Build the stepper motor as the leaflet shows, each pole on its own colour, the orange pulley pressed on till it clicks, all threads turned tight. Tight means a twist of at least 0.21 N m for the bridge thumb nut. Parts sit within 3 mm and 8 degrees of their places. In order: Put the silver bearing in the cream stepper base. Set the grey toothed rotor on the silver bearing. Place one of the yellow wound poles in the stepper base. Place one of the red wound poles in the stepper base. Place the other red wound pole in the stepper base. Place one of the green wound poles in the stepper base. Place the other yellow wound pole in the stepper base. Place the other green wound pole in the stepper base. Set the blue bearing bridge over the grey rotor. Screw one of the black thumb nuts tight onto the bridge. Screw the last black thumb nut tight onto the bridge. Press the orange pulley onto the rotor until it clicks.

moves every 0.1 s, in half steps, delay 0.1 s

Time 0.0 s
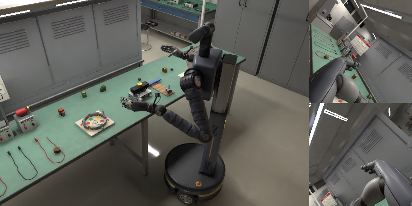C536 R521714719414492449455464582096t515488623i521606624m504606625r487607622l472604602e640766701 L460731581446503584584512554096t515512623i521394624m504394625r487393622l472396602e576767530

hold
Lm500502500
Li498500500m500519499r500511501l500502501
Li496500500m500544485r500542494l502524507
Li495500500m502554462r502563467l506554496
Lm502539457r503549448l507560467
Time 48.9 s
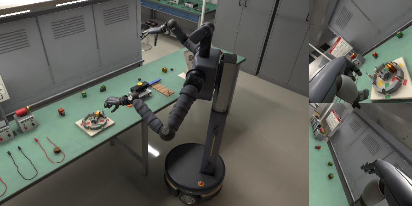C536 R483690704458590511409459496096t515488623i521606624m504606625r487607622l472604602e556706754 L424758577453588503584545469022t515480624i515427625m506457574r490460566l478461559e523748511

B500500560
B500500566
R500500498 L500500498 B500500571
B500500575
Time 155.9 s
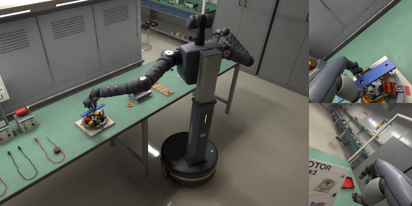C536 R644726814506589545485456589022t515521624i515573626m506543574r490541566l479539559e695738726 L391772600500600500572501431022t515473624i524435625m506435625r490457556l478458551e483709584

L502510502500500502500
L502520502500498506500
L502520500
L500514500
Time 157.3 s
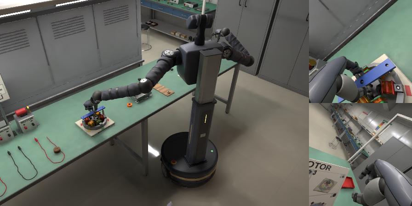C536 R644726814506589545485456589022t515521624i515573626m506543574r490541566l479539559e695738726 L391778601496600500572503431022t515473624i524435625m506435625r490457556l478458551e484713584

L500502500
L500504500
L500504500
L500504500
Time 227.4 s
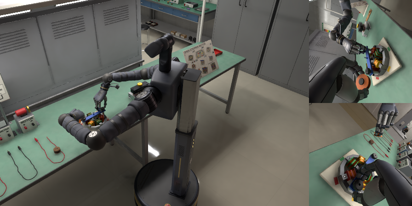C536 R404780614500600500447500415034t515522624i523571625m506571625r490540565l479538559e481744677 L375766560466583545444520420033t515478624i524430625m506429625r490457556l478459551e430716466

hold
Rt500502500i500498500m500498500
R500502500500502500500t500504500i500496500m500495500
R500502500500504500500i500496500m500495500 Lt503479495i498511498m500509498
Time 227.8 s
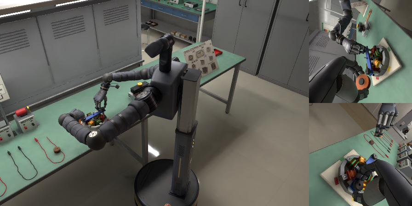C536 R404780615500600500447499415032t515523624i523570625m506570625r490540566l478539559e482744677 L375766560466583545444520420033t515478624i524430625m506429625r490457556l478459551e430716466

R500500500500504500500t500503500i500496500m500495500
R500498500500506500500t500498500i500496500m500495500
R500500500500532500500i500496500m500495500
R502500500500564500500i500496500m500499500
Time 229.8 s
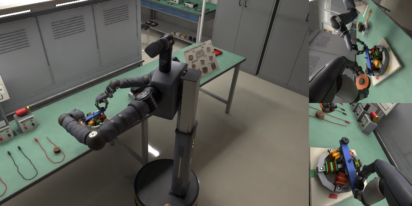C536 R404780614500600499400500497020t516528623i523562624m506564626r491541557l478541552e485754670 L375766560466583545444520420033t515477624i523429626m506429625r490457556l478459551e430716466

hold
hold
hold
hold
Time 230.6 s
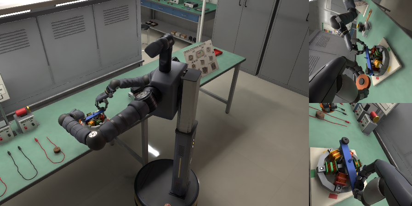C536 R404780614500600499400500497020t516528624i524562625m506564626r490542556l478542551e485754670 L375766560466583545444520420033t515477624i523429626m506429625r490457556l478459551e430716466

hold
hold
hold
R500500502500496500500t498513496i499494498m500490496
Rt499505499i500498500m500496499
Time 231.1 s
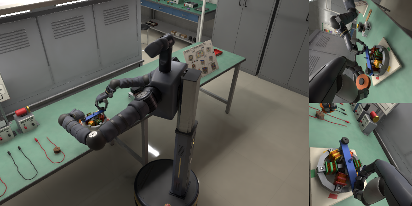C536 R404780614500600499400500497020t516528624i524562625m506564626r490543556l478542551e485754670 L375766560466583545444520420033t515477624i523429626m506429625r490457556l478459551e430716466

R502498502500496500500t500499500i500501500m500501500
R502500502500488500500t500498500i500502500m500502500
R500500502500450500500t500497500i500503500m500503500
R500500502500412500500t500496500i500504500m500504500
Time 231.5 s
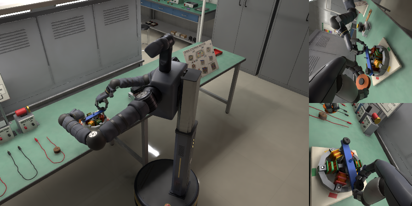C536 R404780614500600500400500492024t516526624i524564625m507566626r490543556l478542551e485753671 L375766560466583545444520420033t515477624i523429626m506429625r490457556l478459551e430716466

R500500502500400500500t499496500i500505500m500505499r500498503l500499501
R500498500500400500500i500504500r500498506l501498505e480452526 Lt500480495i499511497
R500498498498400500500t499500500i500503500r500498506l500499504
R498498500498402500500r500500502l500499503
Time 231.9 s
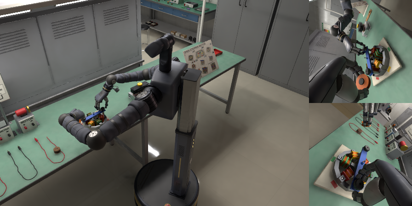C536 R405780615500600501429501430033t516522624i524569625m507571625r490541559l478540553e484744679 L375766560466583545444520420033t515477624i523429625m506429625r490457556l478459551e430716466

R498498498498400500500r500500502l500500502
R500498498500396500500r500500502
R500498498500392500500r500499503l501500502e428454438 Lt503479495
R498498500500392500500r500500502
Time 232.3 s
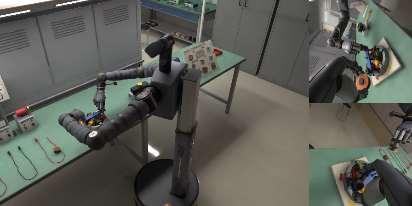C536 R404780615500600500497500400034t515523624i524571625m507572625r490540563l478540557e472738672 L375766560466583545444520420033t514478624i523430625m506429625r490457556l478459551e430716466

R498498500500392500500r500500502l500500502
R500500498500392500500l500500502
R500498500500420500500e456456426
R500498500502464500500
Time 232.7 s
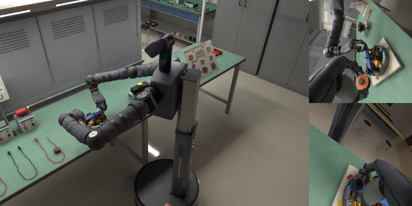C536 R404780614500600499571500430034t515523624i524571625m507572625r490540566l478539559e457727654 L375766560466583545444520420033t514478624i523430625m506429625r490457556l478459551e430716466

hold
hold
hold
hold
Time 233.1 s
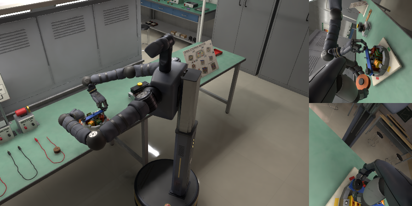C536 R404780615500600500581500442034t515523624i524571625m507572625r490540566l478539560e455724649 L375766560466583545444520420033t514478624i523430625m506429625r490457556l478459551e430716466

R500500500500502500500t500504500i500496500m500495500
R502500502500504500500
R502500502500506500500i500496500m500495500e500492510
R500500500500506500500t500503500i500496500m500495500e500490508
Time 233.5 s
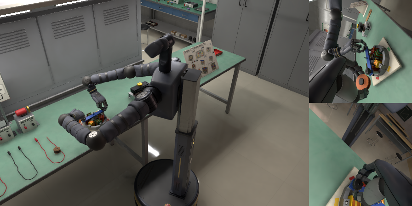C536 R404780615500600500580500440027t515525624i524567625m507568625r490540566l478539560e455724651 L375766560466583545444520420033t514478624i523430625m506429625r490457556l478459551e430716466

R500500500500504500500t500498500i500496500m500495500e498494504
R500500500500510500500t501500500i499500500m500499500
R500500500500538500500t501514496i499495498m499494497r500500499l501500499
R500502502500570500500t503528491i498488496m499488494r500500497l501500497
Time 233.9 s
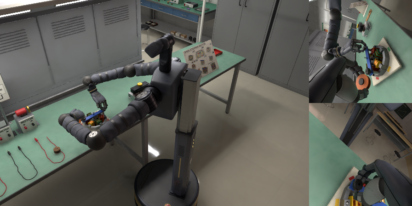C536 R404780614500600500577500436026t515525624i524565625m507565626r490540566l478539560e455723652 L375766560466583545444520420033t514478624i523430625m506429625r490457556l478459551e430716466

R500500502500584500500t504535486i498483494m499484492 Lt504479495m500510497
R502500500498586500500t504533487r500500497l500500497
R502500500498586502500i497482494m499483493r500500497
R502500498500586502500r500500497l501500498
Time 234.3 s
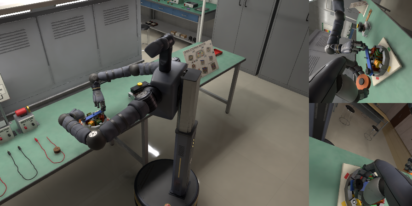C536 R404780615500600500529500404020t514529623i525564625m506564624r490540563l479540556e465729668 L375766560466583545444520420033t516478625i523430625m507429625r490457556l478459551e430716466

R500500498500586500500t507533486r500500497l501501498
R500500500498584500500t507527490i497487496m501488495r500501497l500501498
R500500500498576500500t507524492i497489496m501490496l500500498
R500500498500568500500t507525491i497488496m500489495r500501498l500500498 Lt501479495
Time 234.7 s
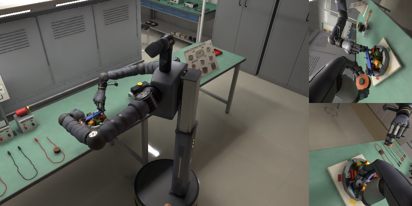C536 R404780615500600500466500406019t512529624i525563625m505563625r490540559l479540554e477733680 L375766560466583545444520420033t516478625i523430625m507429625r490457556l478459551e430716466

R500500498500566500500t509529489i497486495m499486494l500501498
R500500500498562500500t510532487i497484494m499485493r500501498
R498500500498540500500t512533486i497483494m500484493e506500506
Rt514533486m500484492r499501499
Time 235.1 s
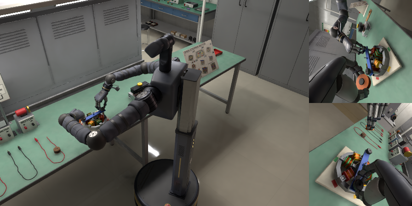C536 R404780615499600499424499436019t508529623i525563625m506563625r490541556l478541551e482734684 L375766560466583545444520420033t515478625i523430625m507429625r490457556l478459551e430716466

Rt515533486i496484494r499502499
hold
Rt516534486
R500500500500502500500
R500500500500508500500t517534485
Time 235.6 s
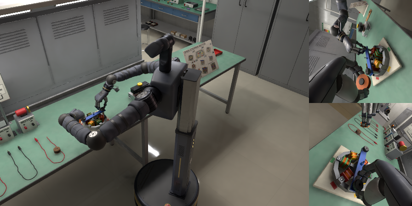C536 R404780615500600499422499438018t509529623i524562625m507563625r490543556l478541551e482734685 L375766560466583545444520420033t515478625i523430625m507429625r490457556l478459551e430716466

R500500500500528500500
R500500498500548500500t518534485
R500500498500558500500
R500500498500556500500t519534485i496483493
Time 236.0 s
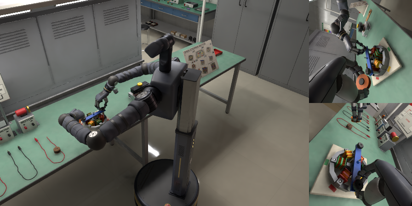C536 R404780615500600499409499458018t509529623i524563625m507563625r490543556l478541551e482736684 L375766560466583545444520420033t515478625i523430625m507429625r490457556l478459551e430716466

R500498498500536500500
hold
Rt520535484
hold
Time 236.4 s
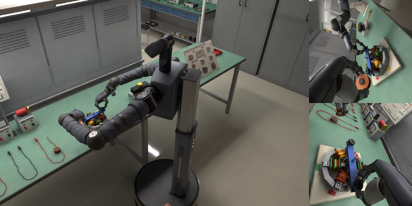C536 R404780615499600499403499478018t509529623i523563625m507563624r490543556l478541551e482739681 L375766560466583545444520420033t515478625i523430625m507429625r490457556l478459551e430716466

hold
R502500496500504500500
R502500496500510500500
R502498496500528500500
R502498496500548498500
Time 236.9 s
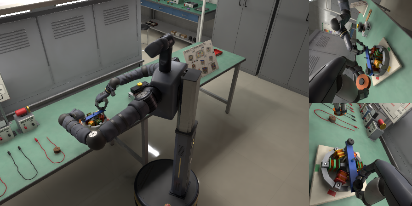C536 R404780615499600499401499487018t509530623i523563625m507563624r490543556l478541551e481740680 L375766560466583545444520420033t515478625i523430625m507429625r490457556l478459551e430716466

R500500496500558498500
R500498496500556500500 Lt500479495i499510498
R502498496502536500500
hold
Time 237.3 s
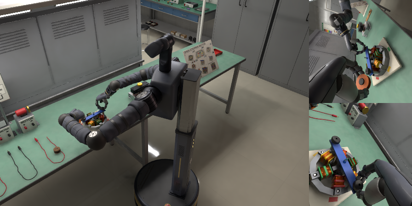C536 R404780615500600499402500520017t506530623i523562624m507563624r490543556l478541551e479744674 L375766560466583545444520420033t515478625i523430625m507429625r490457556l478459551e430716466

R502498498500506500500
hold
hold
hold
R502498498500510498500 Lt503479495m500510496
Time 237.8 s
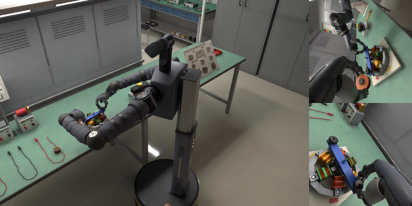C536 R404780615499600499403499522017t506530623i523562624m507563624r490543556l478541551e478745673 L375766560466583545444520420033t514478625i524430625m507429625r490457556l478459551e430716466

R502498496500528498500e484502478
R502498496500546500500
R502498496500554500500t524534484i497483493m498483492
R502498498502552498500
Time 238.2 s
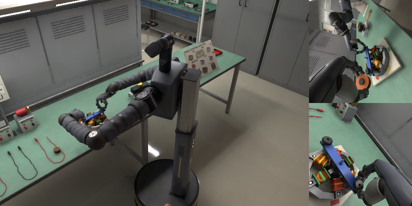C536 R404780615499600499410500543017t504531622i523562624m507564625r490543556l478541551e475746667 L375766560466583545444520420033t515478625i524430625m507429625r490457556l478459551e430716466

R502498498502534498500
hold
Ri497482493m499485494
Rm499491496
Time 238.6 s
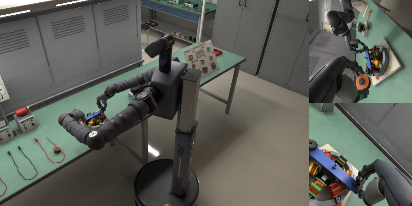C536 R405780616500600500420500560013t506532622i523563624m506558623r490543556l478541551e474747664 L375766560466583545444520420033t515478625i524430625m507429625r490457556l478459551e430716466

Rt516525490i498485494m500495497
R496498486500498500500t506508498i498495498m501499499 L498502494
R496498486498496500500t499499500i499500500m501502500
R496498486498496500500t500497500i499501500m500502500
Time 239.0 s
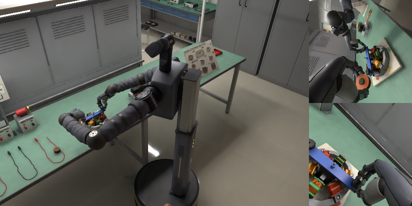C536 R405780616500600500420499560013t507532622i523564625m505557623r490543556l478541551e474747664 L375766560466583545444520420033t515478625i524430625m507429625r490457556l478459551e430716466

R496498488500488500500t501497500i500502500m500503500
R498498490500450498500t502496500i500504500m500503500e514482540 L500500498
R500500494500410498500t507493501i500508500m501509501r500498504l500500503e532470574 L500500500
R500500496500392498500t510493502i501506500m501510501r500499504l500499503
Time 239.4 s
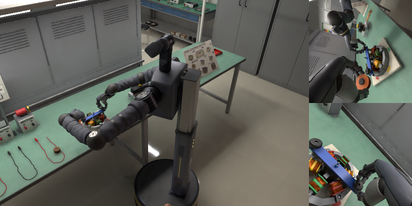C536 R404780615500600500411500546022t505528622i523567625m505563623r490543556l478541551e475746668 L375766560466583545444520420033t515478625i524430625m507429625r490457556l478459551e430715466

R502500500500390500500t510494502i501501500m501508501r500498507l501498506
R502500500498396500500t504499501m501502501r500500504
R502502502498404498500m500499501r500500503l500500503e508446544
R500500504498410500500t499502500r500500502l500500502
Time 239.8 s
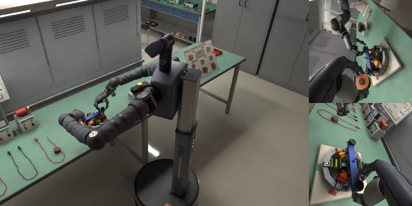C536 R404780614500600500405500469037t516520624i524571625m506573625r490541563l479539557e481738682 L375766560466583545444520420033t515478625i524430625m507429625r490457556l478459551e430716466

R498498504498414500500r500500502
R498498500498414500500
R498498500498412500500r500499501l501500501
R500498500500410500500r500499501
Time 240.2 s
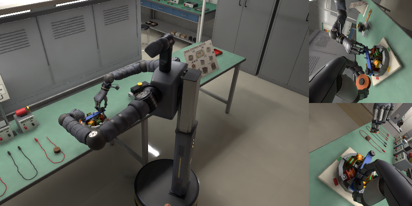C536 R404780615500600500444500417034t515522624i524571625m506571625r490541565l478539559e479730684 L375766560466583545444520420033t515478625i524430625m507429625r490457556l478459551e430715466

R500498498500432502500
R500498498498470502500i500501500
hold
Lt503479495
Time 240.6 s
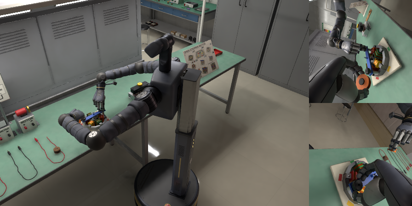C536 R404780614499600499488499401034t515522624i524571625m506571625r490540566l479539560e473730678 L375766560466583545444520420033t515478625i524430625m507429625r490457556l478459551e430715466

hold
hold
Rt500505500i500496500m500495500
R500500500500504500500
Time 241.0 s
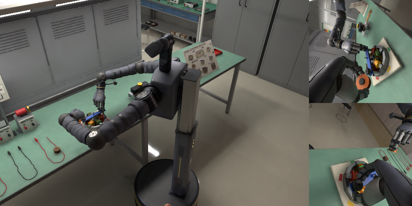C536 R404780615499600499488499401034t515522624i524572625m506571625r490540566l479539560e473730678 L375766560466583545444520420033t516478625i524430625m507429625r490457556l478459551e430715466

Rt500504500i500496500m500495500
R502500500500504500500t500499500i500496500m500495500
R502500500500506500500i500496500m500495500
Ri500496501m500494500
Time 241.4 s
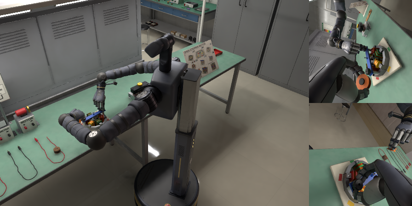C536 R404780615499600499485499401026t515524624i524566625m506564626r490540566l479539560e473730678 L375766560466583545444520420033t516478625i524430625m507429625r490457556l478459551e430715466

R500500500500504500500i500496500m500500499
R500500502500512500500i500495500
R500502502502540500500t501503500i500498500m500497499
R500502502502570500500t502515497i499493498m500491498r500500499l500500499
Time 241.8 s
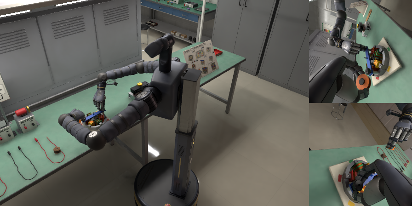C536 R404780614500600500476500403025t515523624i524563626m506564625r490540566l479539560e475731680 L375766560466583545444520420033t516478625i524430625m507429625r490457556l478459551e430715466

R502500502500576500500t503527492i497487495m499485495r500500497l500500497
R500500504498570500500t504536485i497482492m499480490e522494524
R498500504498566500500t507534486i497483493m499478489r500500497l501500497
R498498504500562502500t511533487i497485494r500500497
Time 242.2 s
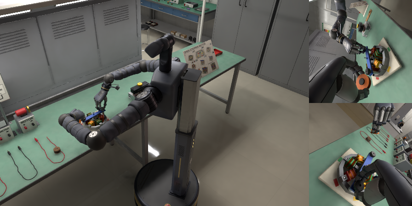C536 R405780614500600499430500429019t509528623i525559625m507564626r490540563l479539557e480730685 L375766560466583545444520420033t516478625i524430625m507429625r490457556l478459551e430716466

R498498504502542502500m497477489l501501498
Rt517533487m496476488r500500497l500500498
hold
Rt520533487r500501497l500500498
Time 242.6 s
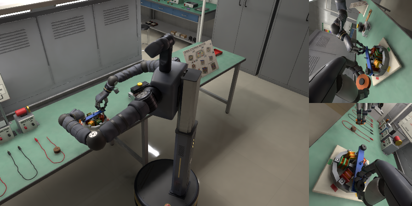C536 R405780614499600500415499447017t505529623i526557624m507564626r490540559l479540554e481731685 L375766560466583545444520420033t516478625i524430625m507429625r490457556l478459551e430716466

Rt516527491i496489496m497481491
R500496504t506511498i498495498m497492497r500500501l501500500
R502496502500502498500t498500499i500499499m499501500l500500501
R500496502t498499499i500500499m499502500
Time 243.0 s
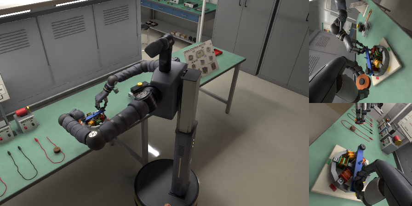C536 R404780614499600500415499447019t507528623i526560625m509563626r490541558l479540553e481731685 L375766560466583545444520420033t516478625i524430625m507429625r490457556l478459551e430716466

Rt499497500i500501500m500503500
R500496502t500496500i500502500m500504500
R500496502t504494501i500509500m499507499r500500502l500500502 L500498502500498500500
R500492500t507497501i498511500m499505499r500499503l501499504 L496494510494490496500t501479494m499509497
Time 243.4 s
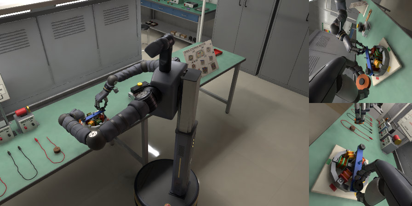C536 R404780614500600500415500448025t505525623i527563625m508568626r490540559l478540554e481731685 L375766560466583545444520420033t516478625i524430625m507429625r490457556l478459551e430715466

R500488500t507499501i497507500m499502499r500500502 L492486522486478494500
R500476500t505500501m499500500r500500502l500500503 L490480540486464496500
R502462502i499499500r500500502l500500502 L488478552488454498500e478464516
R502460506500502504500t502501500r500500502 L492482554496456498500e476466520
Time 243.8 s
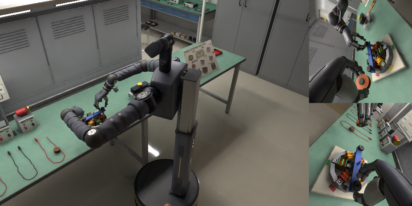C536 R404776615500600500415500448035t513522624i524572625m507572625r490540563l478539558e480729686 L373763566461587530462514409033t515478624i524430625m506429625r490457556l478459551e426711469

R502468512500504512500r500500502 L498486552508460498500
R500472516500506514500l500500501 L502494550514462498500
R502466518500508518500r500500502 L508496554518464496500e488516518
R504458522500508522500 L512500558524464490500e494554520
